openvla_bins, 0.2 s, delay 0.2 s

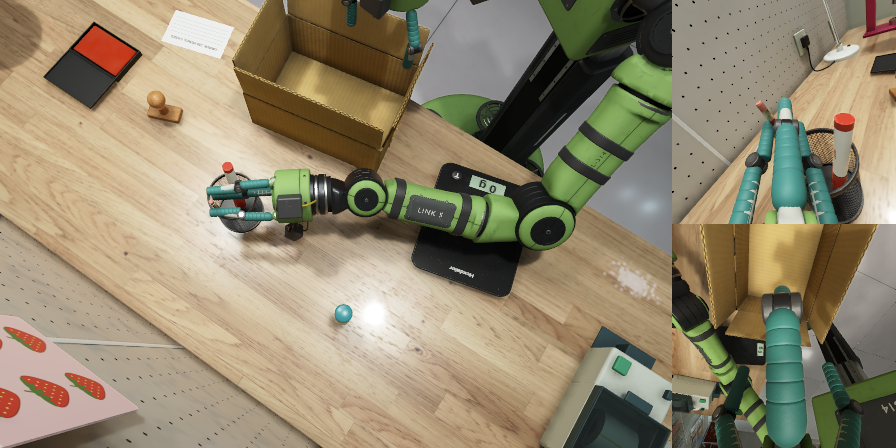R 78 -270 708, -1 25 97, -32 -92 24, 102. L -184 -38 787, -100 5 0, -5 -98 17, 26. Camera 897, 1 -25 -97

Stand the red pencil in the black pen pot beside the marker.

128 128 128 128 128 128 255 152 131 113 128 128 128 64
